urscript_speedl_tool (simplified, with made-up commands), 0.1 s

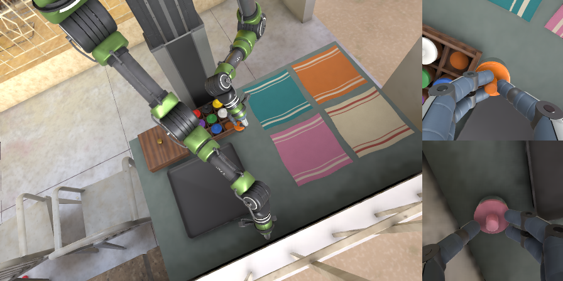R -5 1025 67, 0 100 0, -21 0 98, 30, tips 0 -24 146, 12 23 146, -12 23 147. L -75 953 478, 1 100 0, 70 -1 -71, 4, tips 0 12 145, 12 -7 146, -12 -10 147. Base. Camera 1081, -19 90 38, 98 20 0

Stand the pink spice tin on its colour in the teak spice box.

right: speedl(in_tool([0.000, 0.000, 0.000, 0.00, 0.00, 0.00]), a=5)
right: rq_move(194)
right: set_thumb([0.000, 0.000, 0.000])
right: set_index([0.000, 0.000, 0.000])
right: set_middle([0.000, 0.000, 0.000])
left: speedl(in_tool([-0.015, -0.143, 0.009, 0.02, 0.00, 0.28]), a=5)
left: rq_move(255)
left: set_thumb([0.000, 0.000, 0.000])
left: set_index([0.000, 0.000, 0.000])
left: set_middle([0.000, 0.000, 0.000])
set_base([0.000, 0.000, 0.00])
